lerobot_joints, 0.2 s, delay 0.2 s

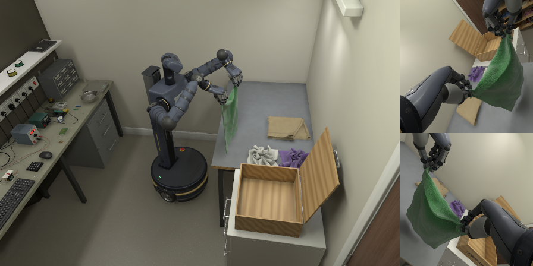R joints 114 37 -64 102 82 -90 36, 515 -102 417, 24 0 -97, 85 47 21, 1, tips 14 37 125, 22 52 126, 8 55 127, -13 47 121, -27 49 110. L joints 118 39 -70 102 85 -86 36, 515 106 417, 24 0 -97, -86 47 -22, 0, tips 16 -42 124, 23 -57 126, 3 -52 126, -13 -47 122, -28 -49 110. Torso joints 591. Base. Camera 1193 -1454 1517, -40 63 -67, 87 49 -7
{"right_j1.pos": 113.7, "right_j2.pos": 37.2, "right_j3.pos": -63.9, "right_j4.pos": 101.6, "right_j5.pos": 81.9, "right_j6.pos": -90.0, "right_j7.pos": 35.6, "right_grip.pos": 1, "right_thumb_x.pos": 14.4, "right_thumb_y.pos": 37.2, "right_thumb_z.pos": 124.9, "right_index_x.pos": 22.0, "right_index_y.pos": 51.6, "right_index_z.pos": 126.1, "right_middle_x.pos": 7.6, "right_middle_y.pos": 55.0, "right_middle_z.pos": 127.4, "right_ring_x.pos": -12.9, "right_ring_y.pos": 46.7, "right_ring_z.pos": 121.2, "right_little_x.pos": -27.4, "right_little_y.pos": 49.3, "right_little_z.pos": 109.6, "left_j1.pos": 118.2, "left_j2.pos": 39.4, "left_j3.pos": -70.2, "left_j4.pos": 101.9, "left_j5.pos": 85.0, "left_j6.pos": -85.8, "left_j7.pos": 36.2, "left_grip.pos": 0, "left_thumb_x.pos": 15.5, "left_thumb_y.pos": -41.7, "left_thumb_z.pos": 124.5, "left_index_x.pos": 23.2, "left_index_y.pos": -56.5, "left_index_z.pos": 125.9, "left_middle_x.pos": 3.0, "left_middle_y.pos": -51.7, "left_middle_z.pos": 126.5, "left_ring_x.pos": -12.6, "left_ring_y.pos": -47.2, "left_ring_z.pos": 121.8, "left_little_x.pos": -27.7, "left_little_y.pos": -49.3, "left_little_z.pos": 109.5, "t1.pos": 590.7, "forward.pos": 0.0, "left.pos": 0.0, "turn_left.pos": 0.0}

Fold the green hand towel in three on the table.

{"right_j1.pos": 113.7, "right_j2.pos": 36.8, "right_j3.pos": -64.0, "right_j4.pos": 101.5, "right_j5.pos": 81.7, "right_j6.pos": -90.1, "right_j7.pos": 35.9, "right_grip.pos": 0, "right_thumb_x.pos": 20.7, "right_thumb_y.pos": 77.7, "right_thumb_z.pos": 103.1, "right_index_x.pos": 18.0, "right_index_y.pos": 26.5, "right_index_z.pos": 113.5, "right_middle_x.pos": 5.1, "right_middle_y.pos": 40.7, "right_middle_z.pos": 119.9, "right_ring_x.pos": -12.9, "right_ring_y.pos": 47.0, "right_ring_z.pos": 121.2, "right_little_x.pos": -27.5, "right_little_y.pos": 49.2, "right_little_z.pos": 109.6, "left_j1.pos": 118.2, "left_j2.pos": 39.8, "left_j3.pos": -70.1, "left_j4.pos": 102.0, "left_j5.pos": 85.2, "left_j6.pos": -85.8, "left_j7.pos": 36.0, "left_grip.pos": 0, "left_thumb_x.pos": 20.5, "left_thumb_y.pos": -80.0, "left_thumb_z.pos": 102.5, "left_index_x.pos": 19.3, "left_index_y.pos": -34.8, "left_index_z.pos": 115.8, "left_middle_x.pos": 5.1, "left_middle_y.pos": -37.6, "left_middle_z.pos": 119.1, "left_ring_x.pos": -12.5, "left_ring_y.pos": -47.9, "left_ring_z.pos": 121.7, "left_little_x.pos": -27.7, "left_little_y.pos": -49.2, "left_little_z.pos": 109.5, "t1.pos": 590.7, "forward.pos": 0.0, "left.pos": 0.0, "turn_left.pos": 5.2}
